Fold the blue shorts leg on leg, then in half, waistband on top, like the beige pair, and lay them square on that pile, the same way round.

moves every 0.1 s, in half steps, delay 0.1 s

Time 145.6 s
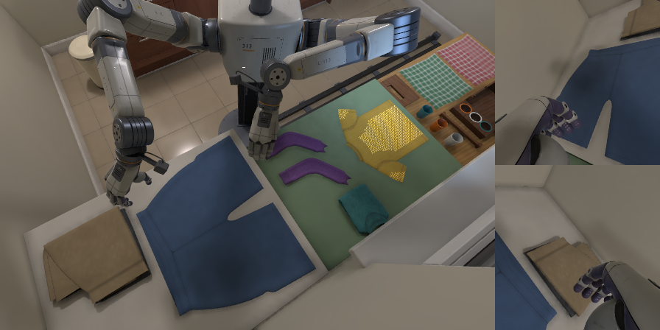C568 R425668292500600500438500422063t515508625i521585625m504586625r488586621l472588609e416599389 L512664331501600500524500597062t515492625i521415625m504415625r488414621l473412609e597602378

R535500482500494500500e502516481 B500500487
R529500484e503514483 B500500488
R526500486500496500500e501512485 B500500489
R522500489500496500500e499512488 B500500491
R518500490500496500500e500510490 B500500493
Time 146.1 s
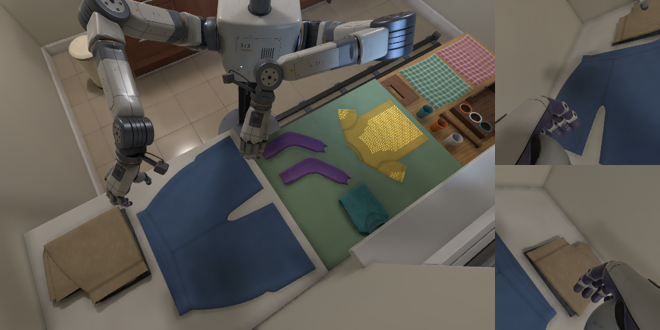C568 R425668292500600500437500422063t515508625i521585625m504586625r488586621l472588609e414603389 L507664331501600500528500596062t515492625i521415625m504415625r488414621l473412609e594602374

R515500493e500508492 B500500495
R509500494500498500500 B500500497
R505500497
hold
R502500500
hold
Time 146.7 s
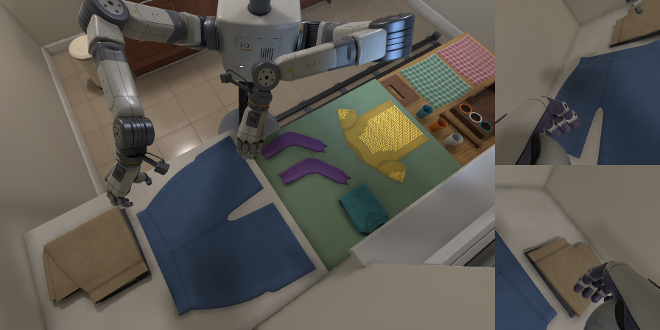C568 R426668291500600500438500422063t515508625i521585625m504586625r488586621l472588609e413604388 L505664331501600500529500596062t515492625i521415625m504415625r488414621l473412609e593602374

hold
Re491510498
Re475528497
Re464544493
R498502500e461552492
Re463554491
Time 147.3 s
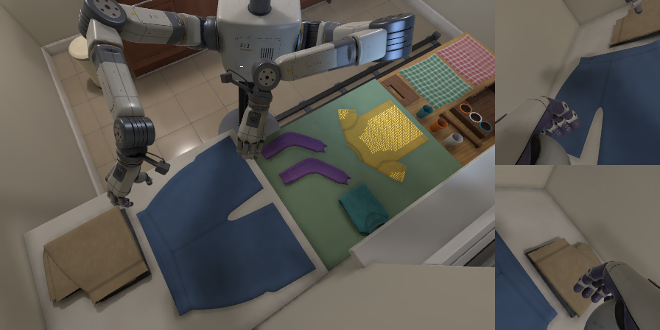C568 R426668291499600500438500422063t515508625i521585625m504586625r488586621l472588609e410608388 L505664331501600500529500596062t515492625i521415625m504415625r488414621l473412609e593602374

Re467554489
Re471556488
Re477552489
Re481556486
Re483554487
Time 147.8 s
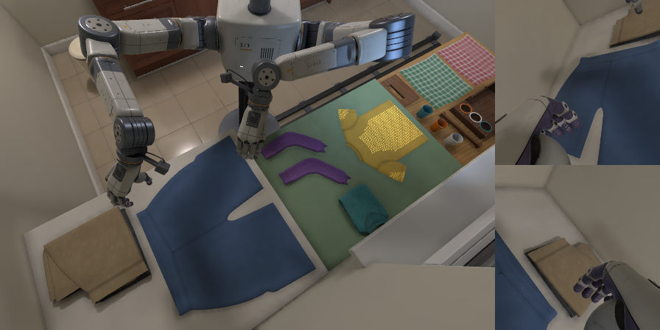C568 R426668292500600500438500422063t515508625i521585625m504586625r488586621l472588609e402623385 L505664331501600500529500596062t515492625i521415625m504415625r488414621l473412609e593602374

Re487554486
hold
hold
hold
hold
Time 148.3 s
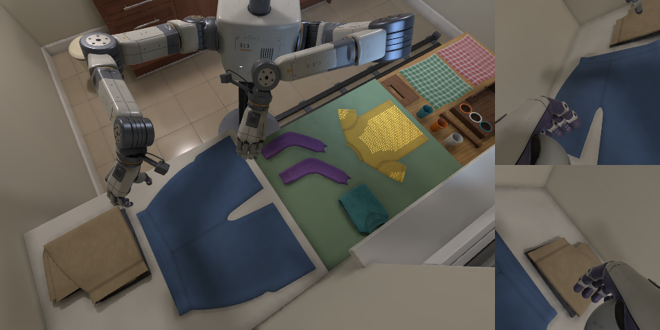C568 R426668292500600501438500422063t515508625i521585625m504586625r488586621l472588609e400630383 L505664331501600500529500596062t515492625i521415625m504415625r488414621l473412609e593602374

hold
R498500502
R497500505500498502500
R496502511503498503500
R497502515503496505500
R494504520506496507500
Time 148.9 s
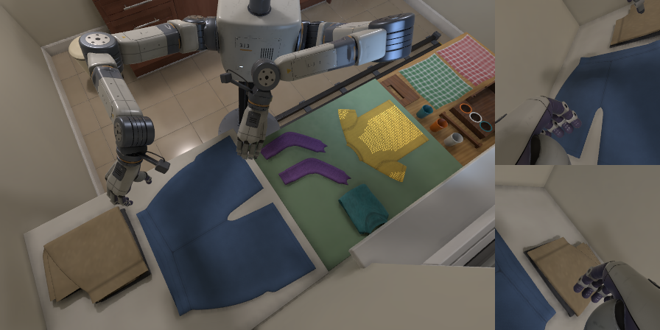C568 R425668293498600501439500421063t515508625i521585625m504586625r488586621l472588609e400630384 L505664331501600500529500596062t515492625i521415625m504415625r488414621l473412609e593602374

R491506524506494509500e493486514
R488508531508494510500e492480518
R488508537510494510500e490478522
R485510544513494512500e489482523
R482514549513494512500e487480527
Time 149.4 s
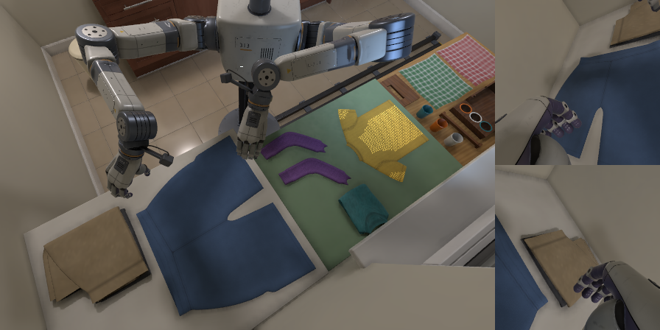C568 R423670300490599507442500418063t515508625i521585625m504586625r488586621l472588609e398627387 L505664331501600500529500596062t515492625i521415625m504415625r488414621l473412609e593602374

R476516552513494514500e484478532
R471518557513494514500e483478536
R463520559513494514500e482480541
R456522561511496514500e477484548
R444520555505498513500e474488552
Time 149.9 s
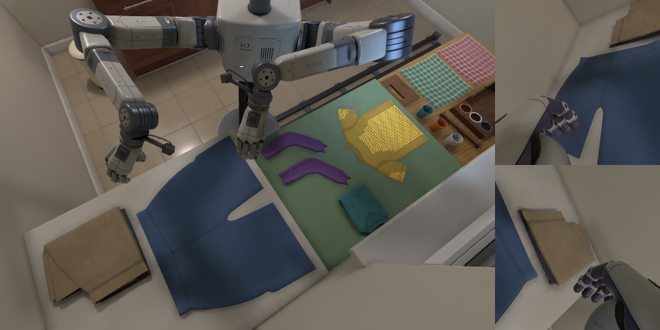C568 R414675315478596517447503416063t515508625i521585625m504586625r488586621l472588609e393621398 L505664331501600500529500596062t515492625i521415625m504415625r488414621l473412609e593602374

R432518547495500513500e468496560
R418516536483504514500e463506567
R408510520470504513500e459518574
R407502503459504511500e459530574
R416496489453502508500e461538568
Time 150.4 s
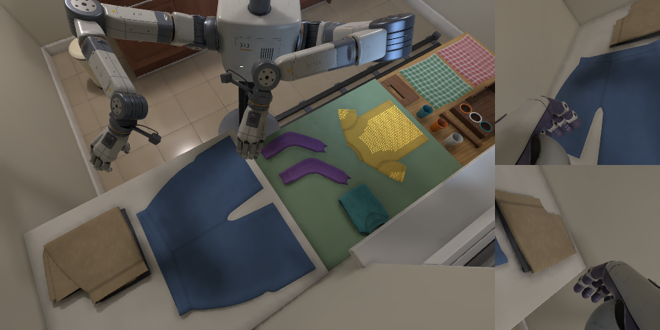C568 R397677321469595505445487417063t515508625i521585625m504586625r488586621l472588609e386622410 L505664331501600500529500596062t515492625i521415625m504415625r488414621l473412609e593602374

R427492483451500508500e464546563
R439488480448496507500e469550558
R451488480448490507500e471558557
R465490481448486505500e476562550
R482494483451482502500e478568550
